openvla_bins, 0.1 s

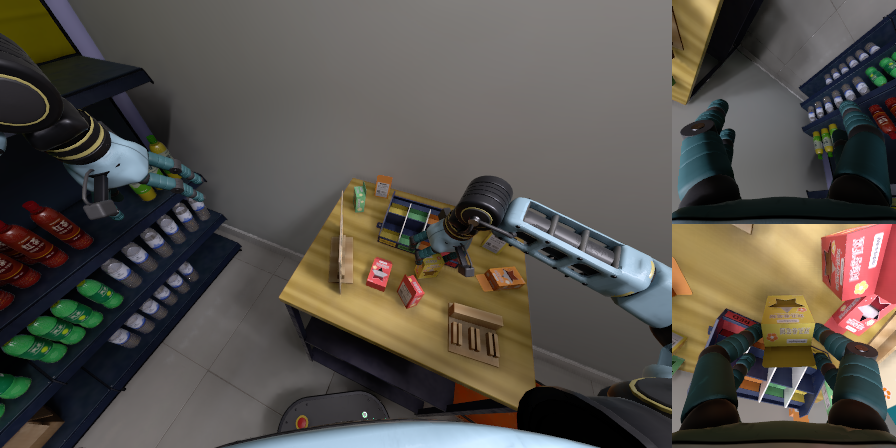R 234 70 575, -2 47 88, -99 8 -6, 45, tips 19 -27 132, 19 34 133, -19 42 131, -19 -42 131. L -311 -48 410, -6 35 94, -95 26 -16, 112, tips 19 66 131, 19 -66 131, -19 -66 131, -19 66 131. Base. Camera 575, 0 -64 -77

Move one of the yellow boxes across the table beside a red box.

128 128 128 128 127 129 68 128 128 128 128 128 128 128 128 128 128 128 128 128 128 128 128 128 128 255 128 128 128 128 128 128 128 128 128 128 128 128 128 128 128
